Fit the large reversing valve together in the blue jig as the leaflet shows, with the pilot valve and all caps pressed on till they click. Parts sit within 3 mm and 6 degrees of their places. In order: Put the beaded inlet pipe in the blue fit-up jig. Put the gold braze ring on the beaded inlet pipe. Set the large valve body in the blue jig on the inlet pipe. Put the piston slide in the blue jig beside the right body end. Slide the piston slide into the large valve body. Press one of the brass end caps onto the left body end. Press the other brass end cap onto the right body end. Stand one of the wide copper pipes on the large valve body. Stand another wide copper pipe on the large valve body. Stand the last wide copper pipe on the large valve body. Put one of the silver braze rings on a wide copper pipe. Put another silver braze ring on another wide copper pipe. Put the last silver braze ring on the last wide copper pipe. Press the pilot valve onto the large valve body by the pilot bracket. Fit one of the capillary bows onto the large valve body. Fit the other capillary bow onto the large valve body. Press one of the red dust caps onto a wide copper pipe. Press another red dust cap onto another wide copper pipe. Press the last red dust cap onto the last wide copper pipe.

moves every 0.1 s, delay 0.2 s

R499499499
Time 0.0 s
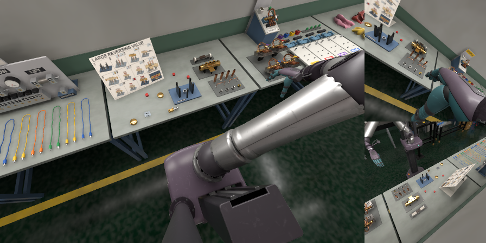C562 R625633371500600500469500595096t515488623i521606624m504606625r487607622l472604602e580542291

hold
Ri501500500r500489501l500498501
Ri502500500m501500500r500458494l502476507
Rm502500500r502436467l506446496
Rm502500500r503448447l507438468
Ri501500500r502476456l504462454
Rl502488462
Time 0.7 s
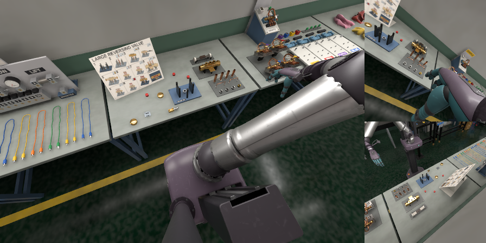C562 R625633371500600500469500595096t515488623i523605624m505606625r488564614l474578609e580542291

Rl500500484
Rr500501495l501500495
Rr500500498 B502497500
Rr500500498 B507490502
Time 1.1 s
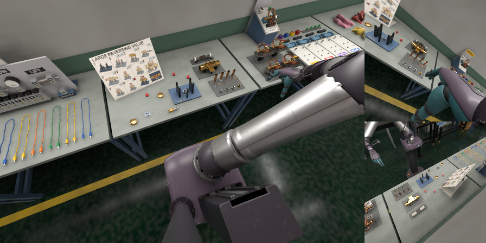C562 R625633371500600500469500595096t515488623i524605624m506606625r490540570l479539562e580542291

Rr500500498l500500499 B515480504
Rr500500498 B522470505
B529461506
B534453508
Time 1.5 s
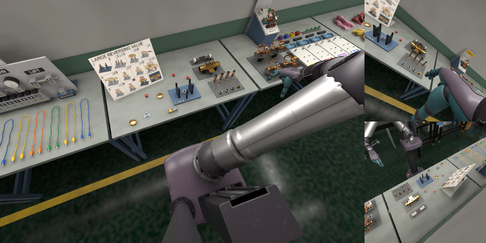C562 R625633371500600500469500595096t515488623i524605624m506606625r490540567l479539560e581541292

B538448509
B540446509
B541445509
B540446509
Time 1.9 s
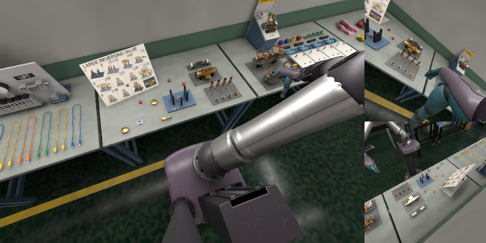C562 R625633371500600500469500595096t515488623i524605624m506606625r490540566l479539559e581542291

B537449509
B533454508
B528461507
B522469505
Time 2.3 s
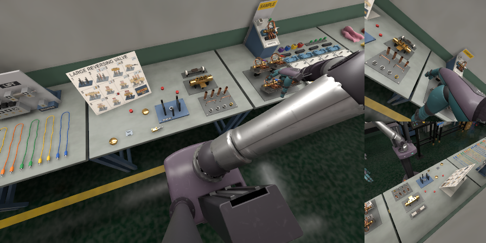C562 R625634370500600500469500595096t515488623i524605624m506606625r490540566l479539559e580542291

B515479503
B508490502
hold
hold
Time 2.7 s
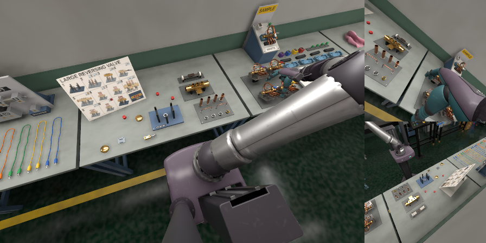C563 R624634370500600500469500595096t515488623i524605624m506606625r490540566l479539559e579541290

hold
hold
hold
hold
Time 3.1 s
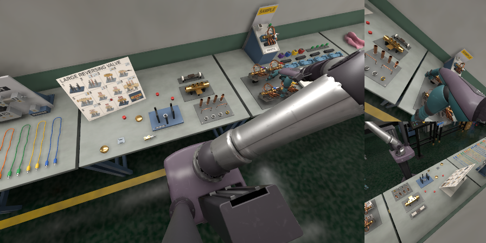C562 R625633371500600500469500595096t515488623i524605624m506606625r490540566l479539559e580541291

hold
R492505503500497500500t500502501i500497501m500498500
R484511508500493500500t500512501i500485501m500488500
R472521515500488500500t500511501
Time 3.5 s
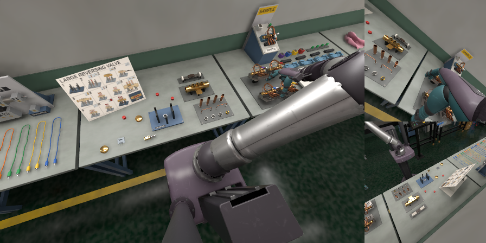C562 R624634371500600500469500595096t515488623i524605625m506606625r490540566l479539559e580542291

R464528521500484500500t500513501i500489500m500488500
R457534524500481500500t500512500i500490500m500488500
R454536526500480500500t500512500i500489500m500488500
R453537527500479500500t500511500i500489500m500488500
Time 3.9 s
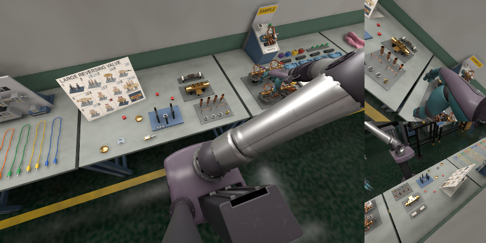C562 R616641376500600500456500590075t515501625i524590626m506593625r490540566l479539559e582544294

R453537527500479500500t500511500i500489500m500488500
R453537527501479500500t500510500i500488500m500488500
R453537526501479500500t500509500i500494500m500489500
R452537526501479500500t500509500i500494500m500495500
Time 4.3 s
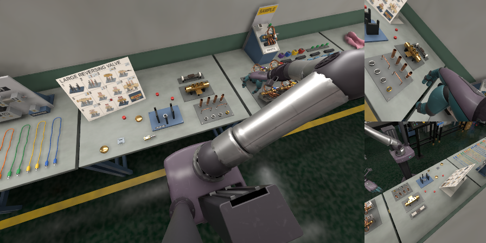C562 R600654385500600499435501576046t515515625i524575626m506577625r490540566l479539559e586550302

R453537526500479500500t500503500m500496500
R456537525500481500500t500504500
R462537521500483500500t500506499i500496499m500495499r500500499
R473533514501488500500t500502500i500500499m500499500r500501500
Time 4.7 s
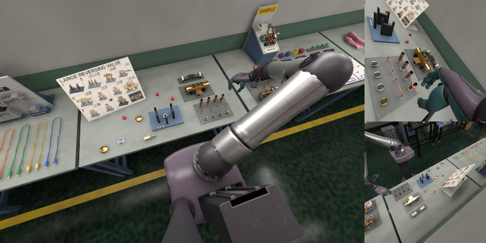C562 R584667394500600500418500557030t515524625i524568626m506569625r490540566l479539559e589559314

R485526507i500501500
R494516501
hold
hold
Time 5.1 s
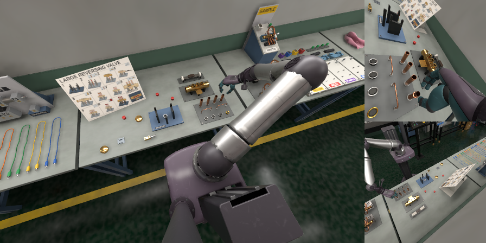C562 R575678399500600500411500546026t515527624i524567625m506567625r490541566l479539559e589569323

hold
R500499499
hold
hold
R500498498
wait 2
R499507498
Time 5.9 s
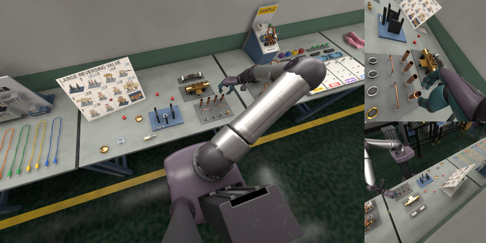C562 R575679399500600500411500546027t515526625i524568626m506567625r490541566l479539559e590570324

R499515498
R499520498
R500518498
R500512498
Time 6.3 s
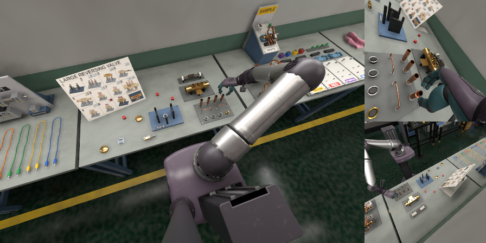C562 R575682399500600500411500546027t515526625i524568626m506567625r490541566l479539559e590571325

hold
R499501499
R499499499
hold
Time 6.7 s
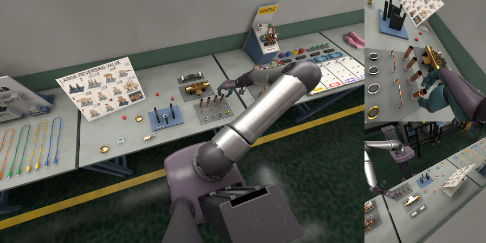C562 R575686399500600500411500546027t515526625i524568626m506567625r490541566l479539559e592575326

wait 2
Rt500511500i500488500m500489500
Rt500505499i500497499m500498499r500500499
Rt500504500i500495500m500496500r500499500
Rt500503500i500497500m500498500
Rt500507498i499494499m500495499r500500499l500500499
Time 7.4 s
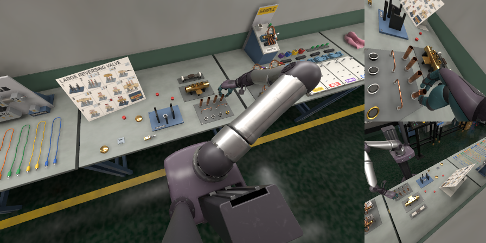C562 R575686399500600500411500546014t515532625i524561626m506561626r490541566l479539559e592575326

Rt500504500i500495500m500496500r500501500l501500500
Rt500504499i500497499m500498499
Rt501510497i499495498m500495498r500500498l500501498
Rt502517494i498492497m500493496r500500497l501500497
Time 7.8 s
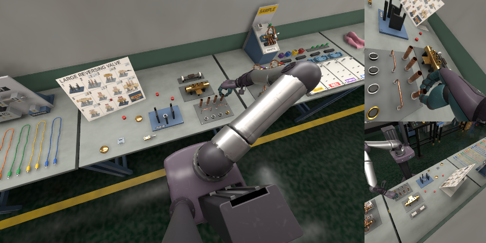C562 R575686399500600500411500546010t515534624i524559626m506560625r490540566l479539559e592575326

Rl501500497
Rt502516494i499492497m500492496r500500497l501501498
Rr500500497l500500498
Rl500500498
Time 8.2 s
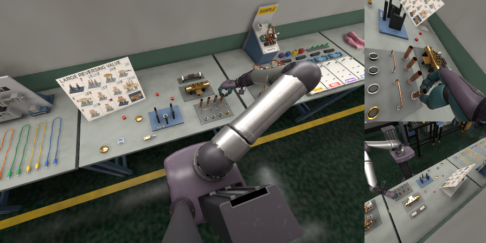C562 R575686399500600500411500546008t515536624i524558625m506559625r490540563l479539557e592575326

Rr500500497l500500498
hold
Rr500501497l500501498
hold
hold
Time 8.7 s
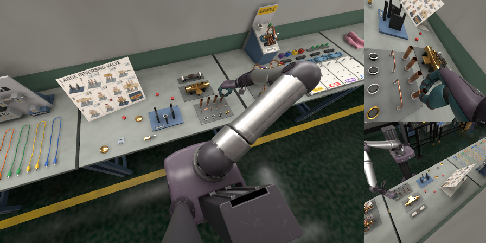C562 R575686399500600500411500546007t515536624i524557625m507559625r490540559l479540553e592575326

Rr500501498l500501499
R499499498
hold
Rr499501499l500501499
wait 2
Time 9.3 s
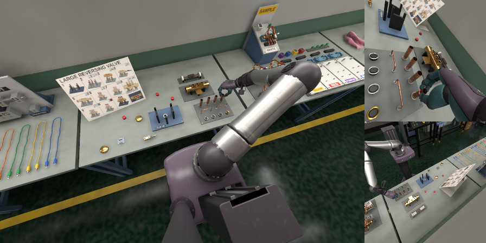C562 R575686399500600500411500546007t515536624i524557625m507559625r490542556l478542551e592575326

R499491499
R498483500
R494474504
R488472511
R476473525
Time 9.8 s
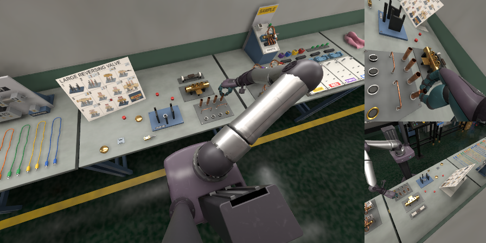C562 R575683399500600500411500546007t515536624i524557625m507559625r490543556l478542551e591573325

R464476536
R452479540
R444481535
R437485523
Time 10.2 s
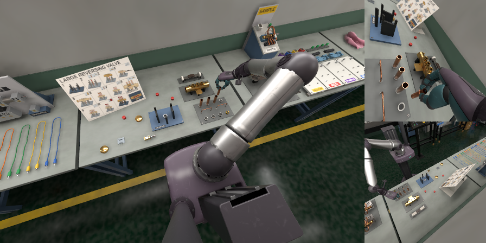C562 R567675408500600500411500546007t515536624i524557625m507559625r490543556l478542551e586570328

R434488510
R432493495
R432495485
R432498478
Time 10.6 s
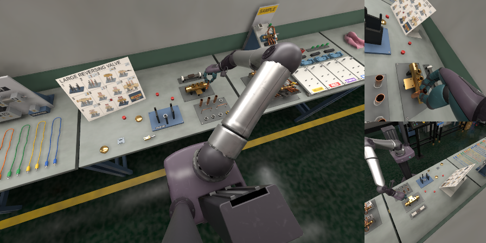C562 R546670416500600500411500546007t515536624i524557625m507559625r490543556l478542551e576567334

R433499476
R433499476
R434499475e470485503
R434499475
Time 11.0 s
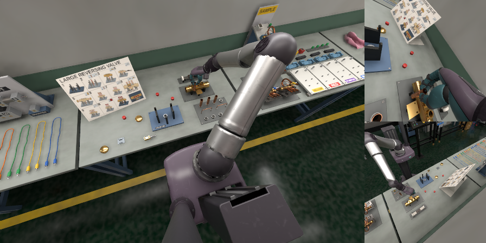C562 R523669409500600500411500546007t515536624i524557625m507559625r490543556l478542551e568561335

R434500475
R435500473
R437500470
R442500462
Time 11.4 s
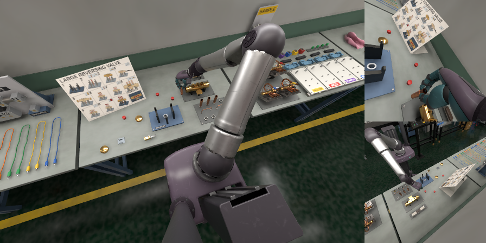C562 R500670401500600500411500546007t515536624i524557625m507559625r490543556l478542551e558556336

R449501454
R461503444
R473504438
R486507436
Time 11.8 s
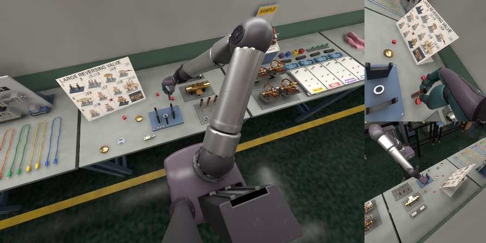C562 R481670387500600500411500546007t515536624i524557625m507559625r490543556l478542551e548553336

R494510439
R498515455499500500500
R500519474
R500515490
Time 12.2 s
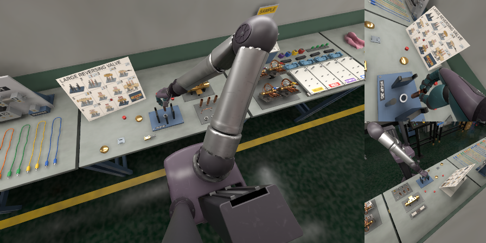C562 R475673367500600501411500546007t515536624i524557625m507559625r490543556l478542551e549551334

hold
hold
hold
hold
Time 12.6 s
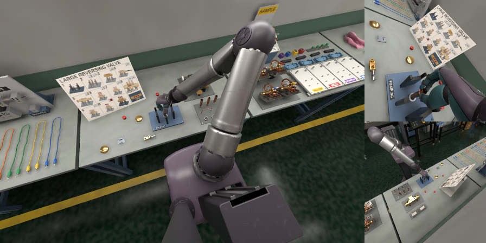C562 R475677362500600500411500546007t515536624i524557625m507559625r490543556l478542551e551555337

hold
hold
R501500500
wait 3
R502503499501500501500
R503505499502500502500
R503507499
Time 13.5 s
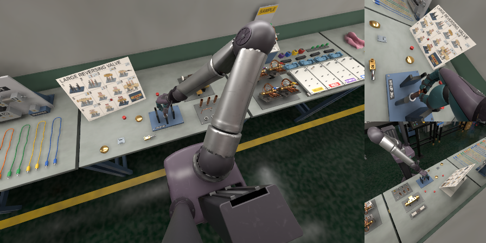C562 R475678363500600500411500546007t515536624i524557625m507559625r490543556l478542551e552555337

R502506499502500501500
R501507499
R500508499
R501510499t503515495i498493498m499491497r500501500
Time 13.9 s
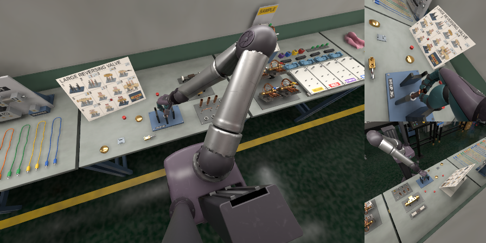C562 R476680363498600501411498546007t515536624i524557625m507559625r490543556l478542551e555559339

R501512499
R501511499
R500509499
hold
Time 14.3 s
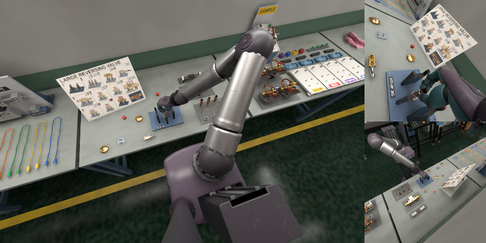C562 R476683363498600502411498546007t516536624i524558625m506559625r490543556l478542551e556563342

hold
hold
Rt500508497i499496498m500496498
Rt501500500i500499500m500499500
Rt500498500i500502500m500502500
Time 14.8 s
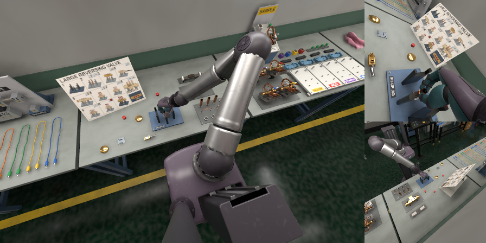C562 R476685363498600502411498546007t517536624i524558625m506558625r490543556l478542551e557565343

Rt500496500i500505500m500505500
R501501499t499490500i501512500m500512500r500499502l500499501
Rt498489500i500513500m500513501r500496504l501497503
Rt498493500i499507500m500512501r500499505l500499504
Rt499498500m500503500r500499503l501498504
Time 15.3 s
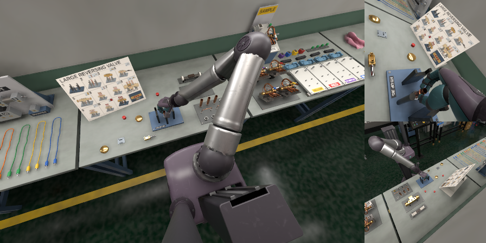C562 R476685363498600502411498546017t517531624i524563625m506562624r490543556l478542551e557565344

Rm500498500r500501505l501499506
Ri500499500
hold
Rr500500502
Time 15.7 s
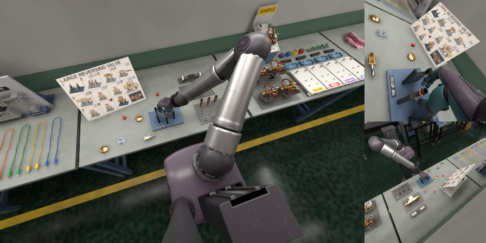C562 R476686363498600502411498546032t515524624i524570625m506572625r490541561l478539556e557565344

hold
Rr500499501
Rr500499501
hold
R501494499t500499500i500501500m500501500
R501485499
R504471500
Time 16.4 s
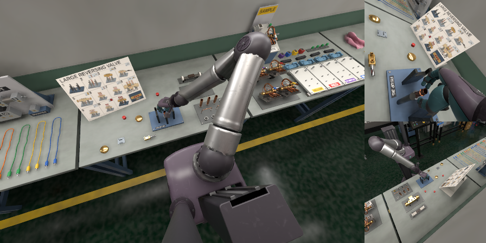C562 R476686363498600502411498546031t515524624i524570625m506570625r490540566l479539559e557565344

R509458500
R523456502
R542464502
R559478504499500501500
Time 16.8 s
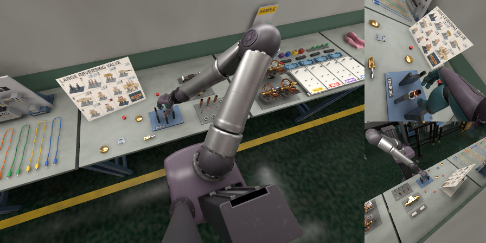C562 R478675363498600502411498546032t515523624i524571625m506570625r490540566l479539559e556557337

R568489505
R571496506e546501465
R571499506e540503466
R570500506
